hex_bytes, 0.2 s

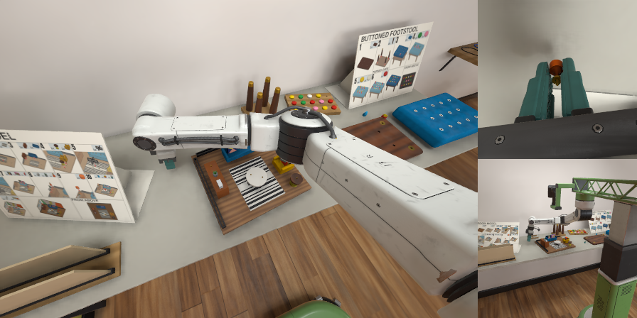R -244 503 303, -19 98 -5, 30 1 -95, 14. Base. Head -20 57. Camera 559, 0 84 54, 100 0 0

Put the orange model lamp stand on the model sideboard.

9518EB69080B7F4851F3D800800800800800
